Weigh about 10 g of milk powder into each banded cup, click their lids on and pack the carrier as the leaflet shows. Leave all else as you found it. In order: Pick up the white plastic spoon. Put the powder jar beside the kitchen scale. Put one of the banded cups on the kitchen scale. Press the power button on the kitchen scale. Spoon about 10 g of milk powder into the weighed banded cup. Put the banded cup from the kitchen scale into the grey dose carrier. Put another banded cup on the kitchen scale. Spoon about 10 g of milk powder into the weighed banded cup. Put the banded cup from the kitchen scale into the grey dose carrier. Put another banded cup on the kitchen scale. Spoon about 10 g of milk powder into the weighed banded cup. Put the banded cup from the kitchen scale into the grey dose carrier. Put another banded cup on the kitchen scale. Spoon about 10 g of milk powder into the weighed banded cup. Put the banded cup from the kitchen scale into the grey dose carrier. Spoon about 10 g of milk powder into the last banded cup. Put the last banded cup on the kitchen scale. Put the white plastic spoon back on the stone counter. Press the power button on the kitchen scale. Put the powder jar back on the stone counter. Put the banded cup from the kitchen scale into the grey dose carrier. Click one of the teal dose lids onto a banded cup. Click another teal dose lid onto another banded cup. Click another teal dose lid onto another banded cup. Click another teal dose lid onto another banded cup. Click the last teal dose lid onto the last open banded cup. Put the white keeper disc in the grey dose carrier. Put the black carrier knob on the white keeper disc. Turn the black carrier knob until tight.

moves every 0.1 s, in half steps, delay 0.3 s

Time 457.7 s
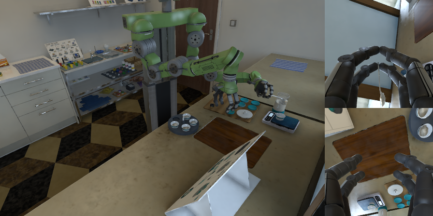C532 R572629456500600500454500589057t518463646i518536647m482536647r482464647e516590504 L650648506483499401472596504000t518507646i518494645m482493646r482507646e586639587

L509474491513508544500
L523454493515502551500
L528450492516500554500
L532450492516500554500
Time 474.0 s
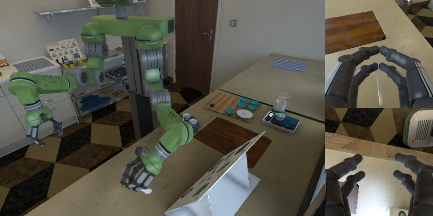C532 R370629409500600500553500585057t518463646i518536647m482536647r482464647e384590481 L462640356426558465457500590000t518507646i518494645m482493646r482507646e490613453

hold
R499498504
hold
L499496504
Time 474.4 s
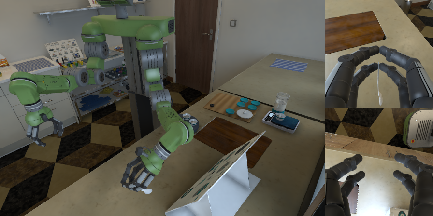C532 R370629409500600500553500585057t518463646i518536647m482536647r482464647e383590481 L462640356426558465457500590000t518507646i518494645m482493646r482507646e490613453

L492484504493504502500
L484468505485508506500
L473448506475514511500
L464430507468520515500
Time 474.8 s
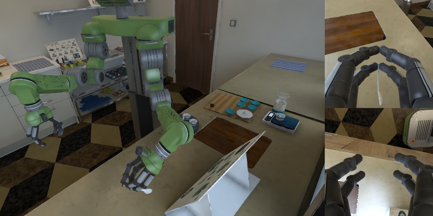C532 R370629409500600500553500585057t518463646i518536647m482536647r482464647e383590481 L462639356426557464458502591000t518507646i518494645m482493646r482507646e490613454

L459420509463522517500
L459418509463522517500
L460418508463522517500
L461418508460520518500
